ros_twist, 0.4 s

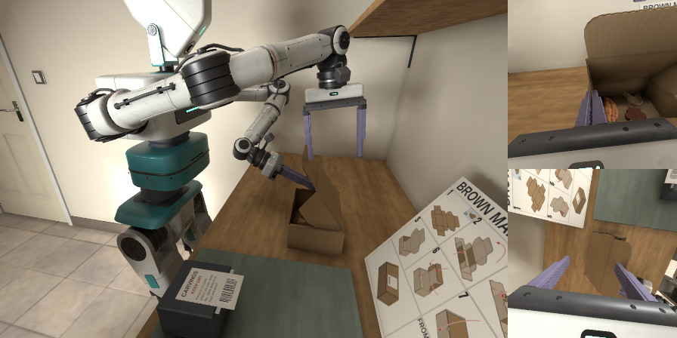R 572 -51 269, 14 0 -99, -99 -9 -14, 110. L 515 66 108, 90 6 -42, 8 -100 4, 2. Base. Camera 540 -683 493, -26 87 -41, 96 28 -1

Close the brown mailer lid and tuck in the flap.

right_twist: {linear: {x: -0.037, y: -0.002, z: -0.026}, angular: {x: 0.00, y: 0.00, z: 0.00}}
right_gripper: {position: 0.110}
left_twist: {linear: {x: 0.000, y: 0.000, z: 0.000}, angular: {x: 0.00, y: 0.00, z: 0.00}}
left_gripper: {position: 0.000}
cmd_vel: {linear: {x: 0.000, y: 0.000}, angular: {z: 0.000}}
